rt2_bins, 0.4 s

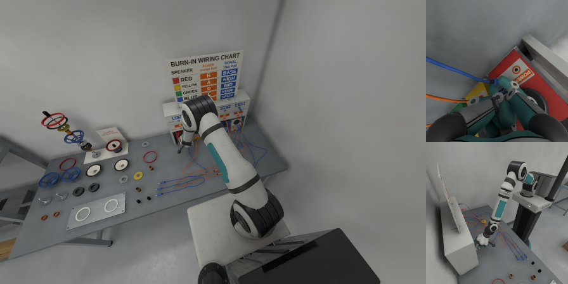R 719 130 48, 62 -1 -79, 77 -22 60, 23, tips 0 37 62, -17 12 77, 12 -1 138, -9 1 138, 12 1 76. Base. Camera 12 163 918, 57 -20 -80, -33 -94 0

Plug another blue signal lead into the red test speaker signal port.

0 123 127 126 125 107 126 241 128 128 128 128 128 128 128 128 128 128 128 128 128 128 128 128 128 128
